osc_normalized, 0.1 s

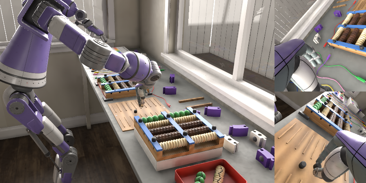R 433 -267 45, 0 0 -100, 0 100 0, 3, tips 15 33 124, 17 58 126, 7 44 69, -10 41 61. L 350 358 196, 0 0 -100, -86 51 0, 61, tips 15 -9 124, 21 -85 125, 4 -85 125, -12 -85 122. Base. Camera 41 -1385 611, 29 87 -39, 95 -32 -1

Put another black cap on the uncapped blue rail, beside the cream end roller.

[0.030, 0.093, 0.061, 0.000, 0.000, 0.000, 1.00, 0.000, 0.000, 0.000, 0.000, 0.000, 0.000, 0.000, 0.000, 0.000, 0.000, 0.000, 0.000, 0.000, 0.000, 0.000, 0.000, 0.000, 0.000, -0.27, 0.000, 0.000, 0.000, 0.000, 0.000, 0.000, 0.000, 0.000, 0.000, 0.000, 0.000, 0.000, 0.000, 0.000, 0.000]
